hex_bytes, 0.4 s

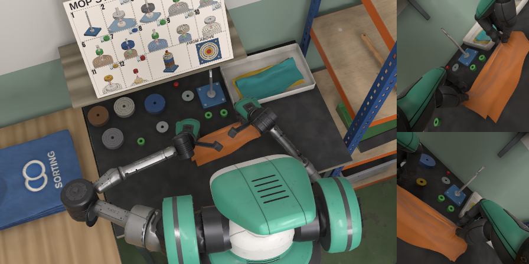R 86 1609 764, -1 100 4, -43 -4 90, 0, tips 16 37 125, 23 51 126, 5 50 127, -13 47 122, -28 49 110. L -77 1610 697, 0 100 3, -9 3 -100, 0, tips 15 -43 125, 22 -57 126, 3 -55 126, -13 -47 122, -27 -49 109. Base. Camera 1709, -4 91 41, 100 4 0

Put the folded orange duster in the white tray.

67F80D78A7CB7F9838FFF80080080080080080080080080080080080080080080094373C7828307EF833FFF800800800800800800800800800800800800800800800800800800
